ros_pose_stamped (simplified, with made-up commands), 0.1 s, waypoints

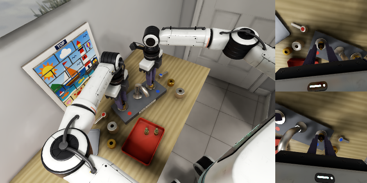R 575 -15 68, 0 0 -100, 41 -91 0, 23. L 547 172 66, 0 0 -100, 62 -78 -1, 36. Base. Camera 174 281 660, 52 -28 -81, -54 -84 -6
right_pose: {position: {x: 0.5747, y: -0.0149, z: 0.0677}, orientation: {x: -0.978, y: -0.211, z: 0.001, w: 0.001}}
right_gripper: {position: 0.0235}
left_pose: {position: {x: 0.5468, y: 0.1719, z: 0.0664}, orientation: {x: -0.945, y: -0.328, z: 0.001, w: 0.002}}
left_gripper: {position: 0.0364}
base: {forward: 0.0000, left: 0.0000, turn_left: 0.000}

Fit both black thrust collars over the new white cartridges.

right_pose: {position: {x: 0.5748, y: -0.0148, z: 0.0671}, orientation: {x: -0.977, y: -0.212, z: -0.001, w: 0.002}}
right_gripper: {position: 0.0405}
left_pose: {position: {x: 0.5472, y: 0.1718, z: 0.0663}, orientation: {x: -0.945, y: -0.327, z: 0.001, w: 0.001}}
left_gripper: {position: 0.0437}
